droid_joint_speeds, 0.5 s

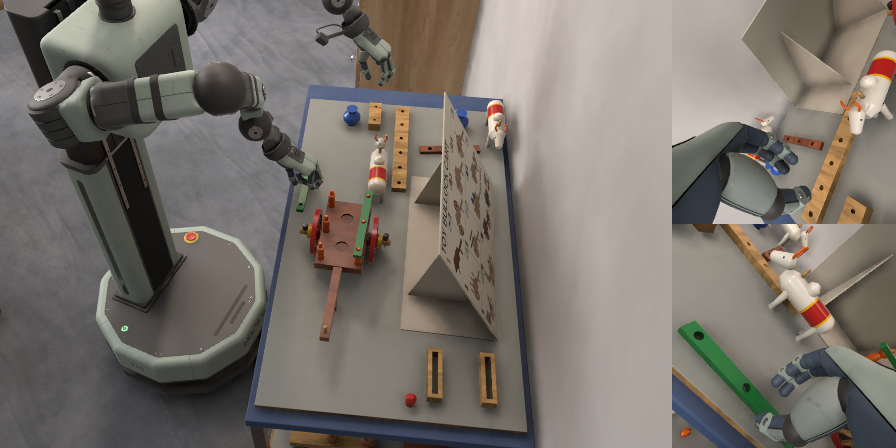R joints 109 -15 55 109 58 31 19, 400 76 46, 0 -1 -100, 97 25 0, 27, tips 13 19 104, 20 59 105, 5 59 105, -8 34 55. L joints 159 30 -17 127 -4 11 -39, 466 333 184, 8 0 -100, -99 8 -8, 22, tips 12 -22 104, 20 -57 106, 5 -57 105, -8 -34 56. Torso joints 737. Base. Camera 859 -834 1171, -24 58 -78, 92 40 2

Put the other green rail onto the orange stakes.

[-0.22, 0.05, 0.01, -0.10, 0.06, 0.14, -0.12, 0.66, 0.000, 0.000, 0.000, 0.000, 0.000, 0.000, 0.000, 0.000, 0.000, 0.000, 0.000, 0.000, -0.01, 0.00, 0.00, 0.00, 0.00, 0.00, -0.01, 0.72, 0.000, 0.000, 0.000, 0.000, 0.000, 0.000, 0.000, 0.000, 0.000, 0.000, 0.000, 0.000, 0.002, 0.000, 0.000, 0.000]
